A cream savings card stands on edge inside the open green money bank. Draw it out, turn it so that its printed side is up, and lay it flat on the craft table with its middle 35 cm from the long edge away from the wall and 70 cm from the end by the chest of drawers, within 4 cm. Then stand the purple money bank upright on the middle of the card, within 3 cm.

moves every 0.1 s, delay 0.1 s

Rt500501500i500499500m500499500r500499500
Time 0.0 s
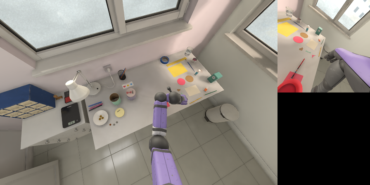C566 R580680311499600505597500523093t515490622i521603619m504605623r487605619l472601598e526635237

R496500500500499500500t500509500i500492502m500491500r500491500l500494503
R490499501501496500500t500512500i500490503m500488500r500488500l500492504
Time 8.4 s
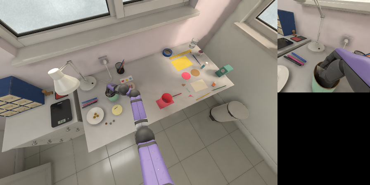C566 R438679328458588479447495585002t515539622i521558622m504554623r488553620l472558608e508628246

Rt500504500l500496499
hold
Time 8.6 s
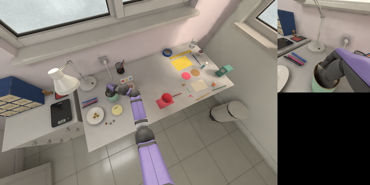C566 R438679328458588479447495585000t516541622i521560622m504552623r488552620l472555607e508628246

Rt500501500i500504501r500501500l500500501
Rt500504498i500503501m500498499
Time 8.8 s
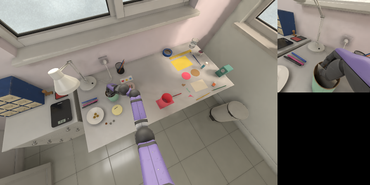C566 R438679328458588479447495585000t516542622i521560622m504553623r488552620l472554607e508628246

Rt500507496i500501500m500497498
Rt500507497
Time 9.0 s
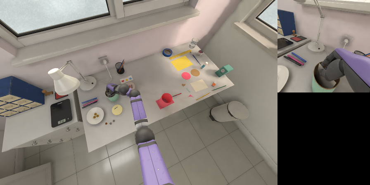C566 R438679328458588479447495585000t516543622i521563623m504552623r488552620l472555607e508628246

Ri500497500m500496499l500499500
hold
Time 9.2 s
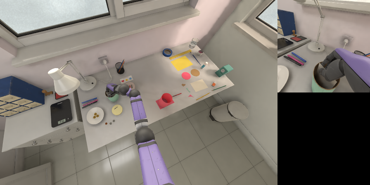C566 R438679328458588479447495585000t516544621i521563623m504552623r488553620l472555607e508628246

hold
Rm501496498
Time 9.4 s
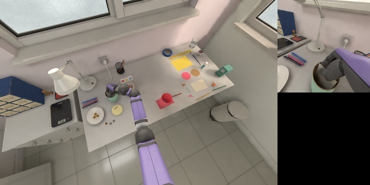C566 R438679328458588479447495585000t516544621i521562623m503552623r488553620l472554607e508628246

Rt500506498m501496498r500499500
hold
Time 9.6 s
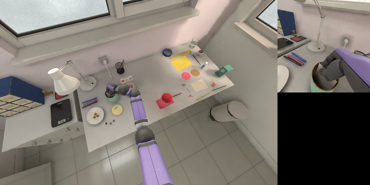C566 R438679328458588479447495585000t516544621i521562623m504551623r488553620l472554607e508628246

hold
R499496501
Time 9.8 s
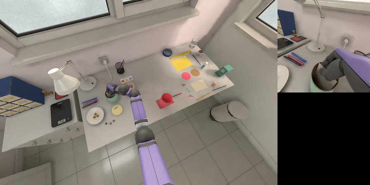C566 R438679328458588479447495585000t516544622i521562623m504551623r488552620l472554607e508628246

R498491503
R496482507
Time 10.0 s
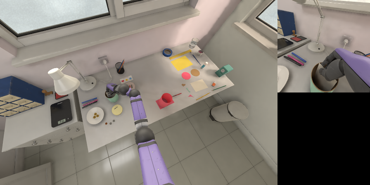C566 R437677328458588479447495585000t516544622i521562623m504551623r488552620l472554607e508627247

R495474509
R494468509501500500500
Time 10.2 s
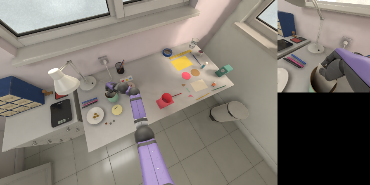C566 R437674330458588479447495585000t516544622i521562623m504551623r488552620l472554607e508627248

R495466507504500501500
R497468499508500502500
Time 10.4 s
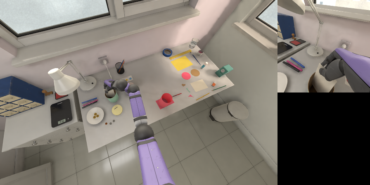C566 R435665332458589482447492584000t516544622i521562623m504551623r488552620l472554607e507625250

R500472490514500502500
R501477482517499502500
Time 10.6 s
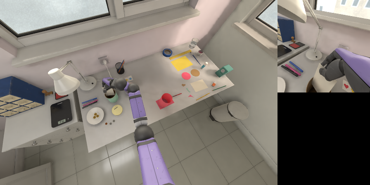C566 R435660331457589487447487584000t516544622i521562623m504551623r488552620l472554607e507626249

R502479480518499503500
R502480481518500503500t499505498m500495498
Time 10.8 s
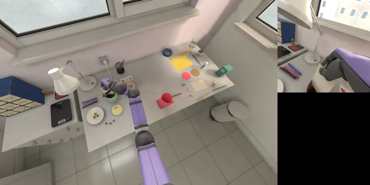C566 R435655328456590498447475581000t516544622i521562623m504551623r488552620l472554607e508631242

R502482481517500503500
R501485484514500503500
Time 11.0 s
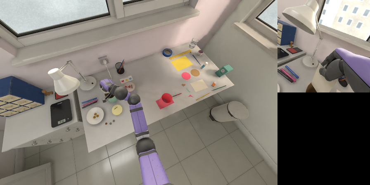C566 R436651324454588510448464577000t516544622i521562623m504551623r488552620l472554607e509635234

R502489490511500502500
R501494495506500501500
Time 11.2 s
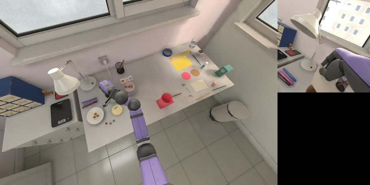C566 R436648322452586518448456573000t516544622i521562623m503551623r488552620l472554607e510639227

hold
hold
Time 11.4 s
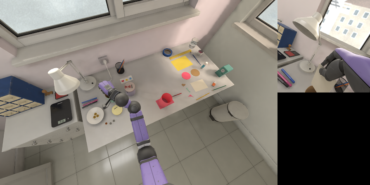C566 R436647321452585521448453572000t516544622i521562623m503551623r488552620l472554607e511640225

hold
R503499505501501501500
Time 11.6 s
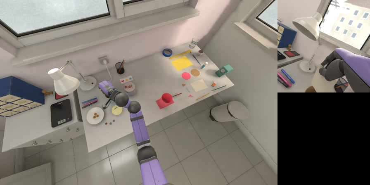C566 R436647321452585521449453572000t516544622i521562623m503551623r488552620l472554607e511640224

R507498513502503503500
R515496523503505504500
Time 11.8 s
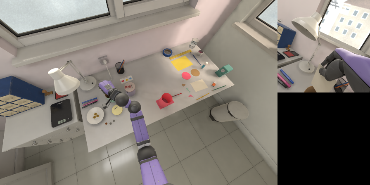C566 R437647322451584523450452572000t516544622i521562623m503551623r488552620l472554607e511640225

R523496532504507505500
R531497539505510505500t498505498
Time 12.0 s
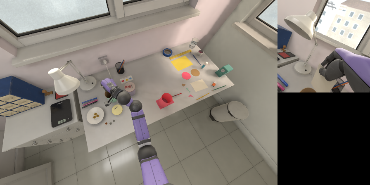C566 R442645330449581528456447573000t516544622i521562623m503551623r488552620l472554607e512639226

R536499540506511505500
R539503537507512503500
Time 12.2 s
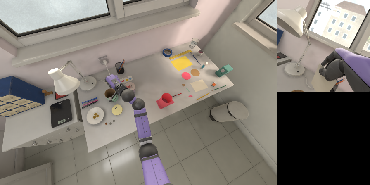C566 R447645336449579533462444574000t516544622i521562623m503551623r488552620l472554607e513639227

R542508535508513502500
R544513531507513501500
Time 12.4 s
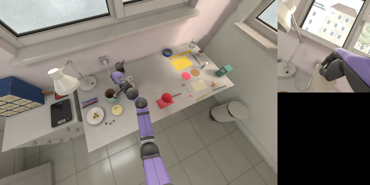C566 R458646346451575544471439573000t516544622i521562623m503551623r488552620l472554607e515639228

R545517527507513499500
R546520524507513498500
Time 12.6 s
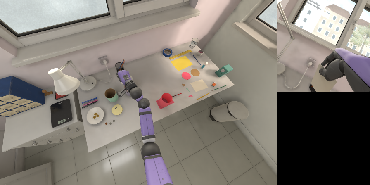C566 R465649351454574550476436573000t516544622i521562623m503551623r488552620l472554607e516639228

R545523520507513497500
R546525517506513496500
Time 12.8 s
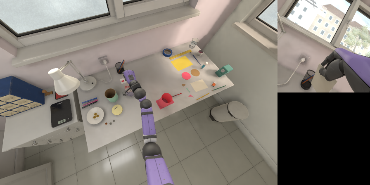C566 R475653356460572557482433572000t516544622i521562623m503551623r488552620l472554607e517639228

R546526514506513495500
R546528510506512495500m501494497
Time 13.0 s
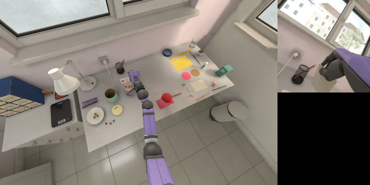C566 R487660360470570565487429570000t516544622i521562623m503551623r488552620l472554607e519639227

R545530508505512494500
R545531506505512493500
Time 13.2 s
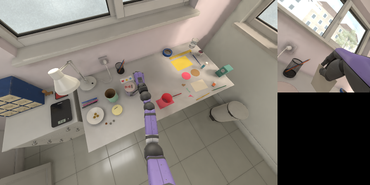C566 R495664362476568569489428568000t516544622i521562623m504551623r488552620l472554607e519639227

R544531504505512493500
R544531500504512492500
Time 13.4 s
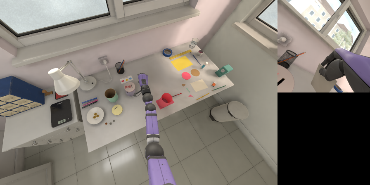C566 R504671363485567573491426566000t516544622i521562623m504551623r488552620l472554607e521639227

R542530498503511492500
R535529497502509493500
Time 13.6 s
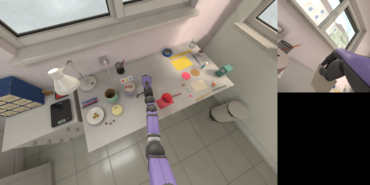C566 R516679363498565576493424565000t516544622i521562623m504551623r488552620l472554607e522639229

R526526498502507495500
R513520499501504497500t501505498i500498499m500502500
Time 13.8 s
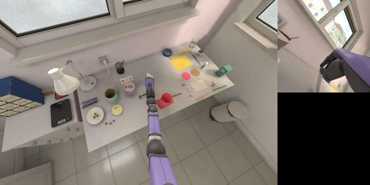C566 R521683363503564577493424564000t515547620i521560622m504547621r488552620l472554607e522638229

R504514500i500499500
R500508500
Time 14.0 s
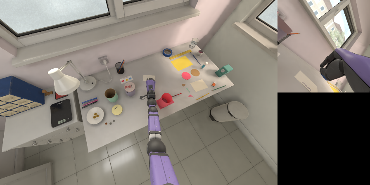C566 R523687362506563577493423564000t516548620i521560622m504548622r488552620l472554607e523637232

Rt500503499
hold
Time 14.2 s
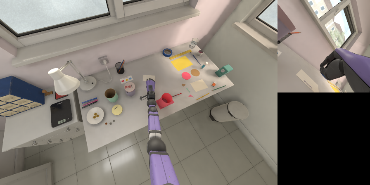C566 R523688362506563577493423564000t516549620i521561622m504550622r488552620l472554607e523637233

R500500500
hold
R501497502498498499500t499495501i500502500m500506501r500506500l499505501
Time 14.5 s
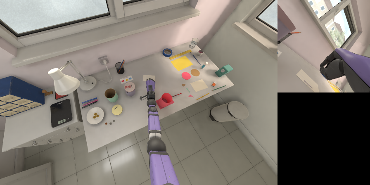C566 R523688362506564577493423564000t516549620i521561622m504550622r488552620l472554607e523637233

R501494504495497497500t499481502i500510501m500513502r500514501l499515501
R502488508491494494500t499472502i500514501m500523502r500524501l500518501
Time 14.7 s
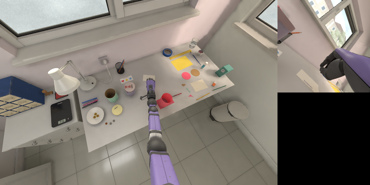C566 R524687363505565576491425565000t516548620i521562623m504552622r487555620l472556607e523637233

R502485510488491493500t499475501i500513500m500516500r500516499
R504482512487490492500m500512499r500508499l501508499
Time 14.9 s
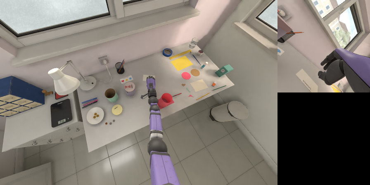C566 R524684365504572570482432571030t515526622i521573624m504569624r487572621l472571608e525636233

R504483512487490491500i500502499m500506499r500503499l501507499
R502484511487489490500
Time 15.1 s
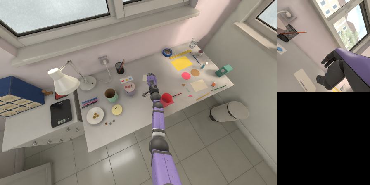C566 R525682367504576564475438575038t515521622i521576623m504572623r487573620l472573608e526636234

R503484511488489490500
R502484510489489490500l500501500
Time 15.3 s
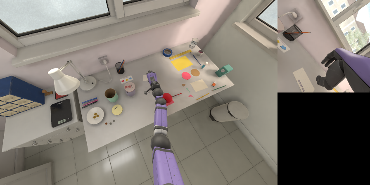C566 R525679369505582558465447578040t515520622i521575623m504575623r487575620l473577607e528634238

R502485509489488489500
R502486510489488489500
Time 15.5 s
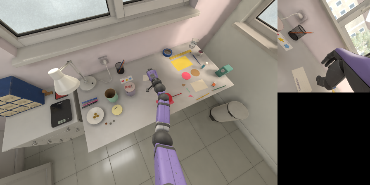C566 R526676370507585552455456578041t515520622i521575623m504575623r487575620l473577607e530631242

R502486510490488489500
R501486509491489489500
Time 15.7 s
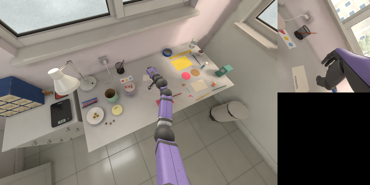C566 R526673372510588546445467577041t515519622i521575623m504575623r487575620l472577607e532627247

R502487509491489488500
R502487509491488488500
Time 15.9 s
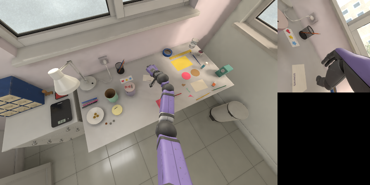C566 R527670374514590541437476574041t515519622i521575623m504575623r487575620l472577607e534622253

R501487509491489489500
R501490506493492491500
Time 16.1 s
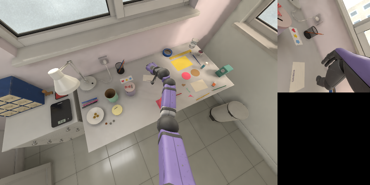C566 R528667376519591537429487569041t515519622i521575623m504575623r487575620l472577607e535616259

R500493504496494494500
R500497501498497497500
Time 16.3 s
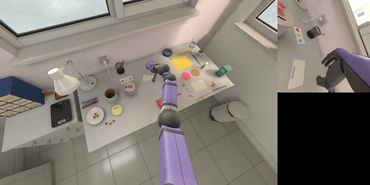C566 R528665377522591534425494565041t515519622i521575623m504575623r487575620l472577607e535610263

R500499500499499499500
hold
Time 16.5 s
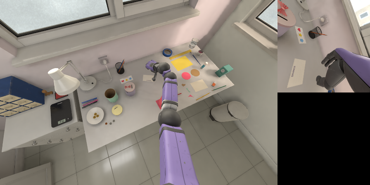C566 R528665377523591533423496564041t515519622i521575623m504575623r487575620l472577607e535608265

hold
hold
B500495504
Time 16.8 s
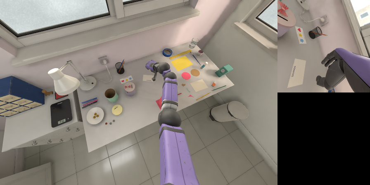C566 R528665377523591533423496564041t515519622i521575623m504575623r487575620l472577607e535608265

B500486510
B500475518
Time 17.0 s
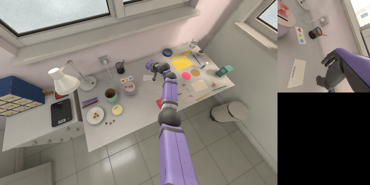C566 R528665377523591533423496564041t515519622i521575623m504575623r487575620l472577607e535608265

B500466524
R501500501 B499457531
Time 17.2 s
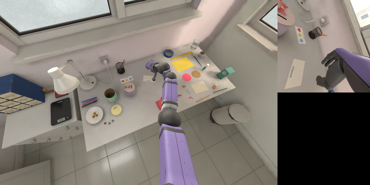C566 R528665377523591533423496564041t515519622i521575623m504575623r487575620l472577607e535608265

B497449537
B496441542
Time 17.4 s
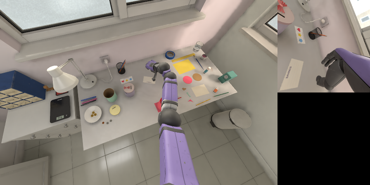C566 R528665377523591533423496564041t515519622i521575623m504575623r487575620l472577607e534608264

B494436545
B491432548
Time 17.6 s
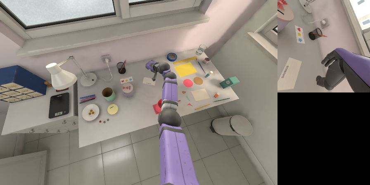C566 R528665377523591533423496564041t515519622i521575623m504575623r487575620l472577607e533608264

B488431550
B486431551
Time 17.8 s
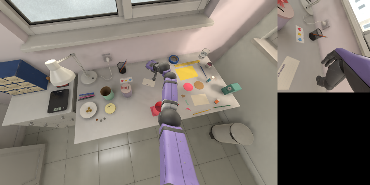C566 R528665377523591533423496564041t515519622i521575623m504575623r487575620l472577607e533608264

B484432550
B482435548
